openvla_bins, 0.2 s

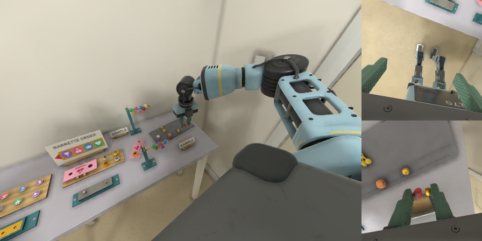R 23 17 634, 0 76 65, 91 -28 32, 30. L -262 79 78, 0 76 65, 80 -39 45, 110. Base. Head -37 40. Camera 1351, 0 -76 -65

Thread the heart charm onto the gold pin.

122 137 109 129 77 84 57 128 128 128 128 128 128 255 128 128 128 128 128
